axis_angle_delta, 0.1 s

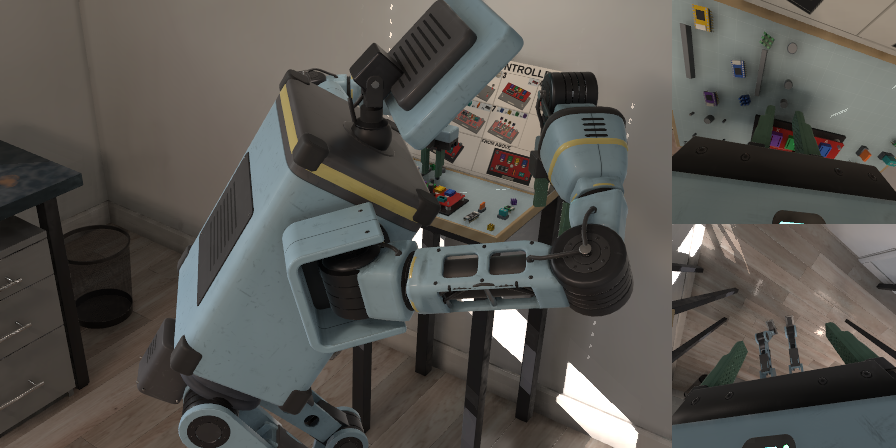R 411 -132 1102, 0 0 -100, 0 -100 0, 110. L 383 570 859, 0 0 -100, 74 -67 0, 26. Base. Camera -87 -1296 1757, 11 87 -48, 99 -12 0

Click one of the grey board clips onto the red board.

right position: 0.0 0.0 0.0
left position: 0.1 0.3 -0.4; rotation: 0.81 -0.58 -0.11 0.3
base: 0.0 0.0 0.0
